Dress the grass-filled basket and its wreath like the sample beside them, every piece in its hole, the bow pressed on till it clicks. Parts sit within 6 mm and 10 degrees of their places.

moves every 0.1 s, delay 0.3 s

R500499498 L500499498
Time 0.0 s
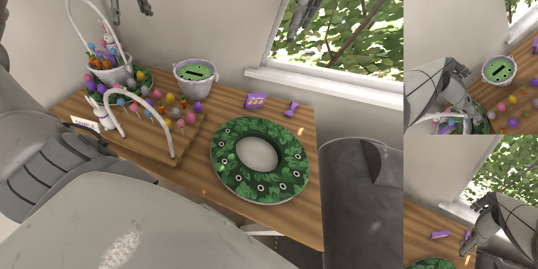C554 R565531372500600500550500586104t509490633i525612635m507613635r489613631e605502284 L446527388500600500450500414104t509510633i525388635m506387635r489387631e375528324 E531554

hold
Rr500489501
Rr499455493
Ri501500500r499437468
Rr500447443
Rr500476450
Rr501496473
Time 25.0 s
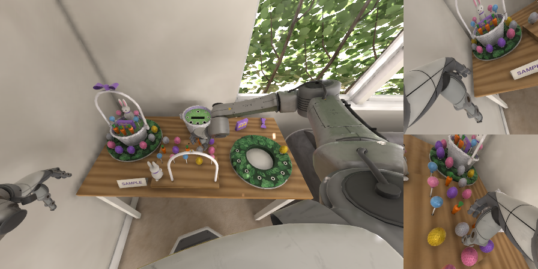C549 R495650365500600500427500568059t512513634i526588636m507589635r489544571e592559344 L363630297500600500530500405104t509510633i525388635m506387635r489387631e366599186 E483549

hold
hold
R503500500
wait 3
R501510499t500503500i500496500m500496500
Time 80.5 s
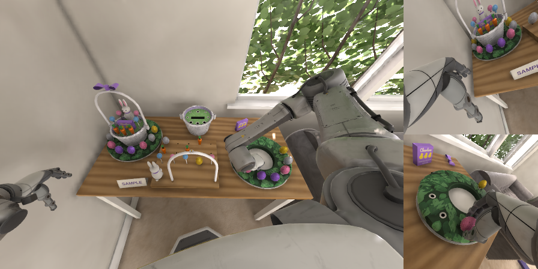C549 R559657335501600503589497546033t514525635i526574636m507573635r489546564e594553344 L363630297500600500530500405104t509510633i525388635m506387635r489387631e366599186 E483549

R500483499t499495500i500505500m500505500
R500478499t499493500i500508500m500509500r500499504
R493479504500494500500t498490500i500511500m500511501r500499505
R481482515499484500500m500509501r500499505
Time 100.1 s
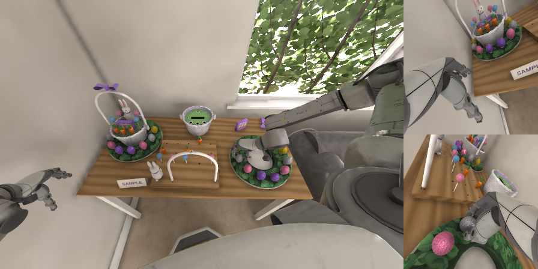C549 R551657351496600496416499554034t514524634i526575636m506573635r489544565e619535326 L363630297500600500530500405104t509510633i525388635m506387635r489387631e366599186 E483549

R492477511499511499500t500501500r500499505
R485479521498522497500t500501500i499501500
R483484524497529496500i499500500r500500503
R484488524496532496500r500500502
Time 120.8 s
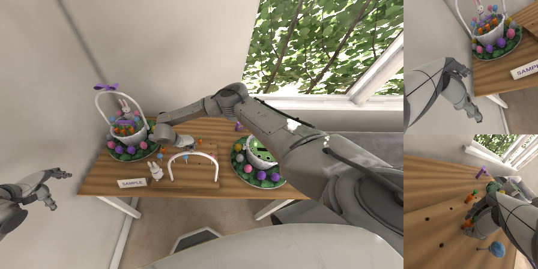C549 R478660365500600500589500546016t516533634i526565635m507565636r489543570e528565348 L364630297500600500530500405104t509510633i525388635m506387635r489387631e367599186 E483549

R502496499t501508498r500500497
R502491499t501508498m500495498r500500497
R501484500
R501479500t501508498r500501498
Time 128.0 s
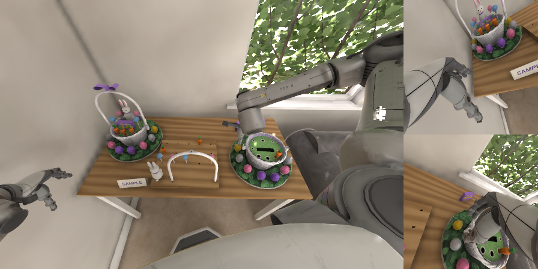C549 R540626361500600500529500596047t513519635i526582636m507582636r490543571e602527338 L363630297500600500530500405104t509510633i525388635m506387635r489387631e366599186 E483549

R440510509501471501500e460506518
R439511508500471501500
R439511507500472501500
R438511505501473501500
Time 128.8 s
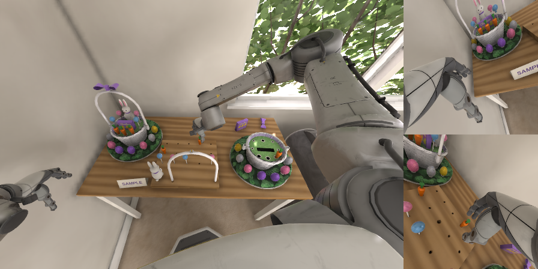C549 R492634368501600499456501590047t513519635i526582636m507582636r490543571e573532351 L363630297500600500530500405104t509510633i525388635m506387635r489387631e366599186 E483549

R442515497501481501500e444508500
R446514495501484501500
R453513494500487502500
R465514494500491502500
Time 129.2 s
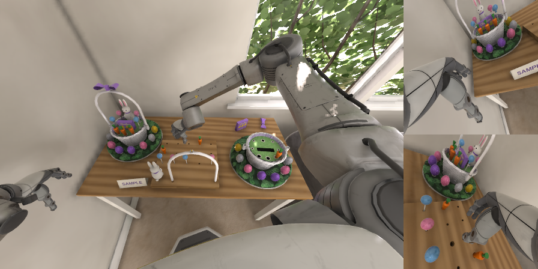C549 R463640368501600499426502568047t513519635i526582636m507582636r490543571e546535353 L363630296500600500530500405104t509510633i525388635m506387635r489387631e366599186 E483549

R476513495
R488508497501498501500
hold
hold
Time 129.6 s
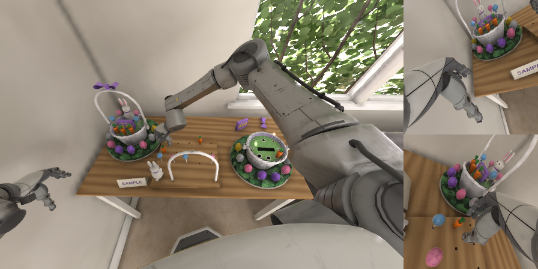C549 R447645366501600500417501555047t513519635i526582636m507582636r490543571e534538352 L364629297500600500530500405104t509510633i525388635m506387635r489387631e366598186 E483549

hold
hold
hold
hold
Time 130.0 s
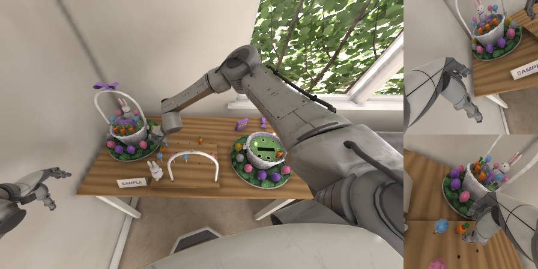C549 R443647366500600500416500553047t513519635i526582636m507582636r490543571e531540351 L364629297500600500530500405104t509510633i525388635m506387635r489387631e366598186 E483549

hold
R503499499
hold
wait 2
R501512499t501503500i500496500m500497500
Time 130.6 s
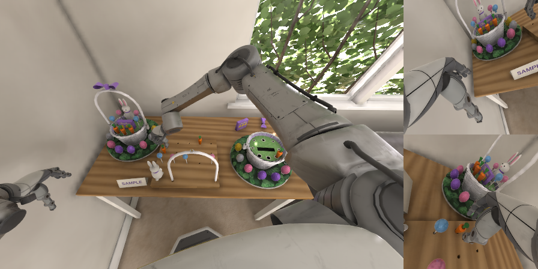C549 R443647366500600500416500554047t513519635i526582636m507582636r490543571e531541351 L364629297500600500530500405104t509510633i525388635m506387635r489387631e366598186 E483549

R501525498t501506500i500493500m500494500
R501529498t502509500i500490500m500491500
R501523499t502511500i500489500m500490500
R501513499t502511500i499489500m500489500
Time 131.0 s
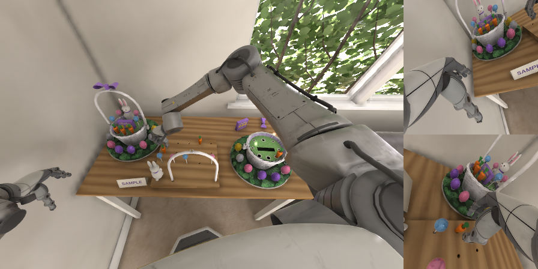C549 R443651366500600500416500554043t514521635i526580636m507581636r490543571e530545351 L364629297500600500530500405104t509510633i525388635m506387635r489387631e366598186 E483549

Rt502510500m500494500
Rt501504499i500494499m500494499
R502499499m500498499
Rt500506498i499494498m500496498r500501497
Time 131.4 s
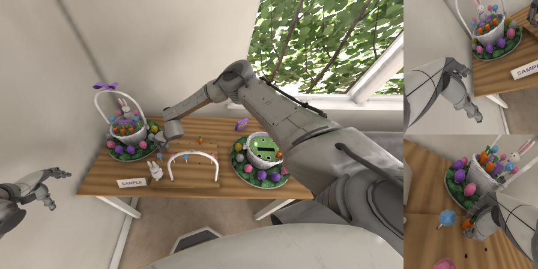C549 R443659365500600500416500554021t515532635i526568636m507570636r490543571e529550351 L364629296500600500530500405104t509510633i525388635m506387635r489387631e366598186 E483549

Rt501508498m500498499r500500497
Rt501509498i499495498m500498499r500500497
Rt501509498r500500497
R501498499
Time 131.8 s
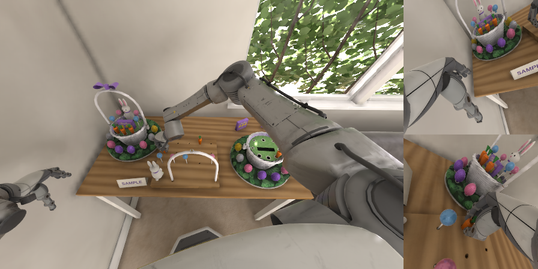C549 R443659366500600500416500554016t516533634i526565636m507565635r490544570e529550351 L364629297500600500530500405104t509510633i525388635m506387635r489387631e366598186 E483549

R501493499t501508498r500500497
R501487499t501508498r500500497
R501481499
R504477499499501500500t501508498r500501498
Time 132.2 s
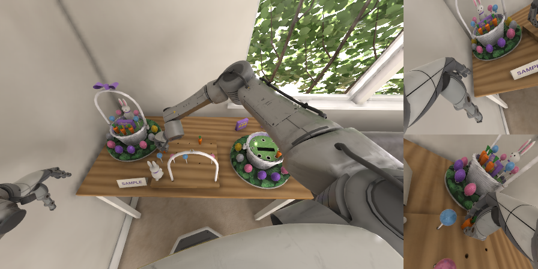C549 R443659366500600500416500554016t516533634i526566636m507566635r490544566e529550351 L364629297500600500530500405104t509510633i525388635m506387635r489387631e366598186 E483549

R519475503
R537474505500502500500
R553474506500504500500t501508498r499501499
R562475504500505500500
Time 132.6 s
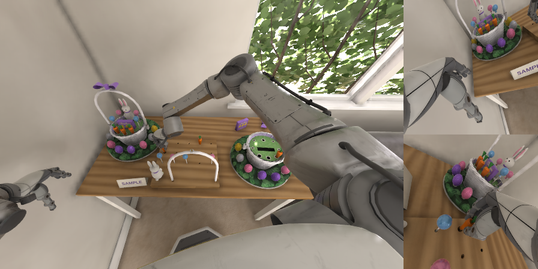C549 R444652366500600500416500554016t516534634i526566636m507566635r490544563e531545351 L364629297500600500530500405104t509510633i525388635m506387635r489387631e366598186 E483549

R565477502500506500500
R566478499499507500500
R566480496499507499500
R567481495499508499500
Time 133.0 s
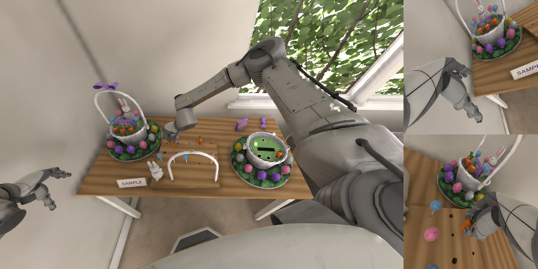C549 R462642368500600500419499558016t516534634i526566636m507566635r489545562e549535353 L364629296500600500530500405104t509510633i525388635m506387635r489387631e366598186 E483549

R567483493500508499500e557481482
R567484491499508499500
R566484489499508499500
R566486487499509499500
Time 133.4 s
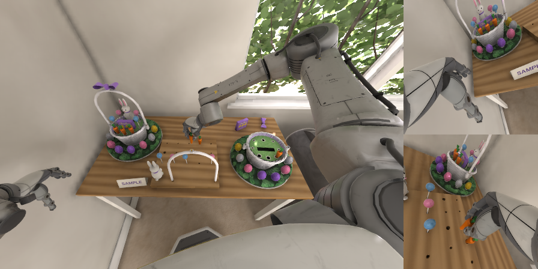C549 R488633368499600500425499566016t516534634i526566636m507566635r489546562e575528350 L363629296500600500530500405104t509510633i525388635m506387635r489387631e366598186 E483549

R567487485500509499500
R566488484500509500500
R566489482499508500500
R566491481499508499500e547488448
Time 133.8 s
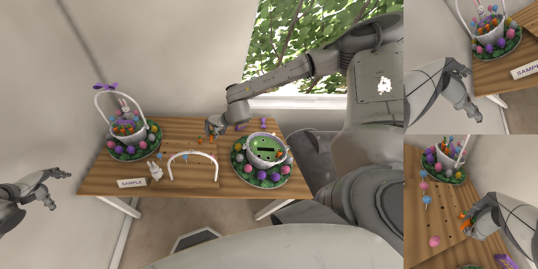C549 R515627364500600500433500574016t516534634i526566636m507566635r489546562e599521339 L363630297500600500530500405104t509510633i525388635m506387635r489387631e366598186 E483549

R565492479499508499500e544491443
R564494478499507499500e543496437
R564497476500506500500e540503431
R562500475500506500500
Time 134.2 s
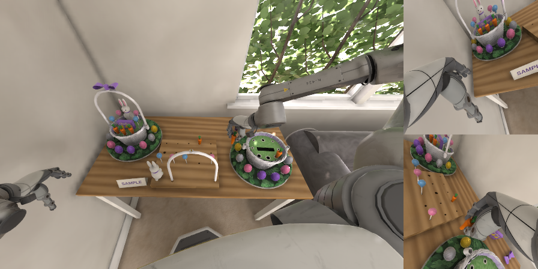C549 R541622358499600500443499582016t516534634i526566636m507566635r489546562e622517319 L363629297500600500530500405104t509510633i525388635m506387635r489387631e365598186 E483549

R556505477499505499500
R546509480499504499500
R531513486e506500477
R519515491e501498495
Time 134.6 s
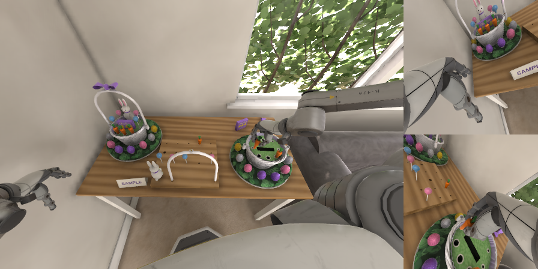C548 R567621349499600501450499587016t516534634i526566636m507566635r489546562e639517290 L363629297500600500530500405104t509510633i525388635m506387635r489387631e365598186 E483549

R508511495
hold
R500499499500501500500
hold
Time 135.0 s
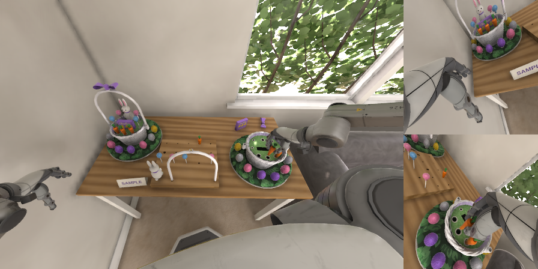C548 R581626343500600500453500589016t516534634i526566636m507566635r489546562e642518279 L363629297500600500530500405104t509510633i525388635m506387635r489387631e365598187 E483549

R500499499
hold
hold
hold
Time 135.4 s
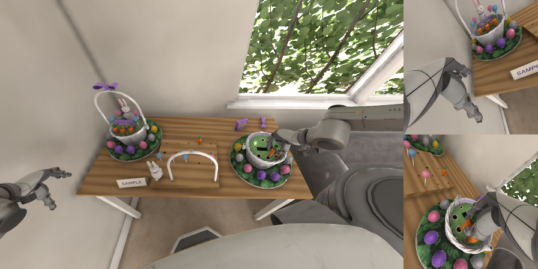C548 R582627342500600500454500589016t516534634i526566636m507566635r489546562e642518279 L363629297500600500530500405104t509510633i525388635m506387635r489387631e365598186 E483549

hold
R499499499
hold
hold
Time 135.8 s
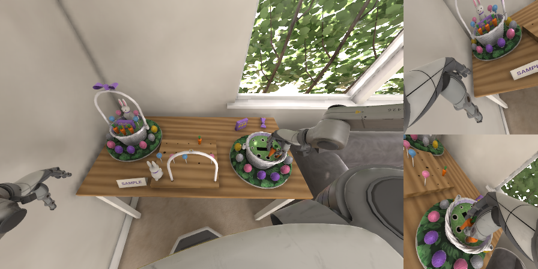C548 R582627342500600500454500589016t516534634i526566636m507566635r489546562e642518279 L363629297500600500530500405104t509510633i525388635m506387635r489387631e365598186 E483549

hold
R499505499
R499510499499500499500
R499512499
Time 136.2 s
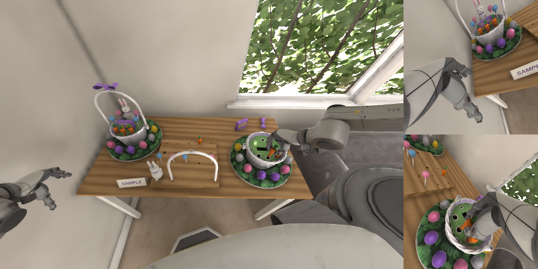C548 R582627342500600500454500589016t516534634i526566636m507566635r489546562e642518279 L363629297500600500530500405104t509510633i525388635m506387635r489387631e365598186 E483549

R499512499499500499500
R500512499
R500511499500500499500
R500507499
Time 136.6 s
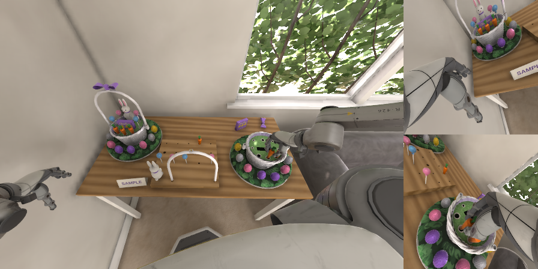C548 R581632342501600498454502589016t516534634i526566636m507566635r489546562e641519285 L363629297500600500530500405104t509510633i525388635m506387635r489387631e365598186 E483549

hold
hold
hold
Rt501504499i499497499m500499500
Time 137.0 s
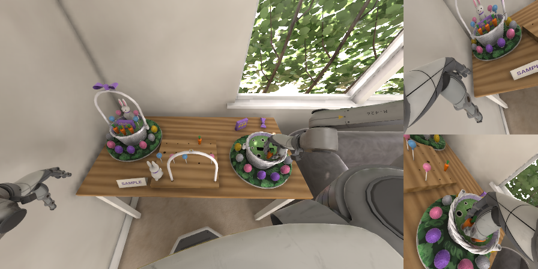C548 R581635342502600498454502589016t516534634i526566636m507566635r489546562e640519289 L363629297500600500530500405104t509510633i525388635m506387635r489387631e365598186 E483549

R500500499t500500499i500499500m500499500
Rt500499500i500501500m500501500
hold
Rt500499500i500502500m500502500
R500498499m500502500
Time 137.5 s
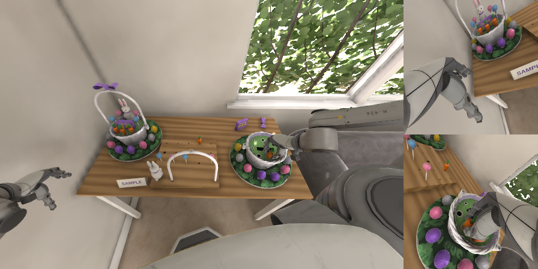C548 R581635342502600498454502589018t515532634i526567636m507566635r489546562e640519289 L363629297500600500530500405104t509510633i525388635m506387635r489387631e365598186 E483549

R500491499t499496500i500505500m500505500
R500483499t499493500i500508500m500508500r500499504
R500475499t498491500i499511500m500511500r500499506
R498472500t499491500i499510500m500510500r500499506
R486474506t499495500r501499505
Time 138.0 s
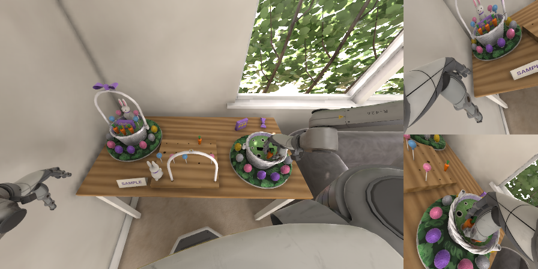C549 R581634342502600498454502589022t515531634i526569636m507569635r489546562e640519288 L363629297500600500530500405104t509510633i525388635m506387635r489387631e365598186 E483549

R470481514
R455491521r500499502
R447499525r500500501
R444504526r500500501
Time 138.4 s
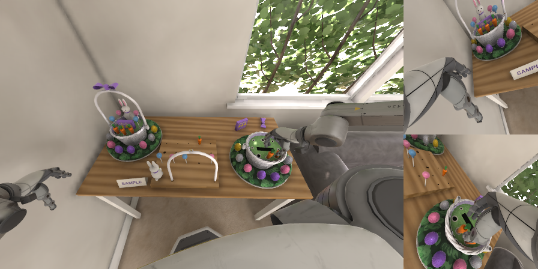C548 R579624344502600498454502589044t514520634i525581636m507581635r489544569e642518280 L363629297500600500530500405104t509510633i525388635m506387635r489387631e365598187 E483549

R444507525501500501500
R445509524
R445511524
R445513525
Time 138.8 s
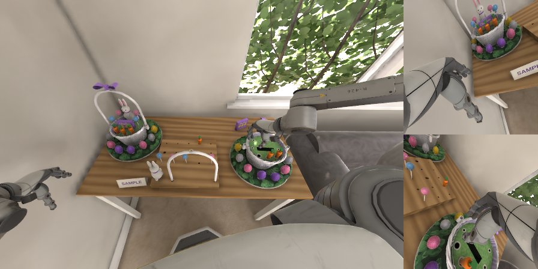C549 R559623353502600498454503589046t514520634i525582636m507582635r489543571e633518303 L363630297500600500530500405104t509510633i525388635m506387635r489387631e365598186 E483549

R446515526
R447516525502500501500
R447517525
R448519524
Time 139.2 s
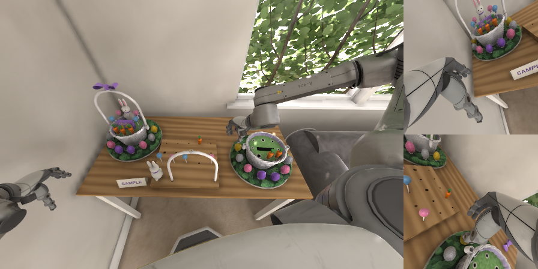C549 R536628363501600498454502589046t514520634i525582636m507582635r489543571e615523328 L363629297500600500530500405104t509510633i525388635m506387635r489387631e365598186 E483549

R450521523
R455522521
R462522519
R474522514
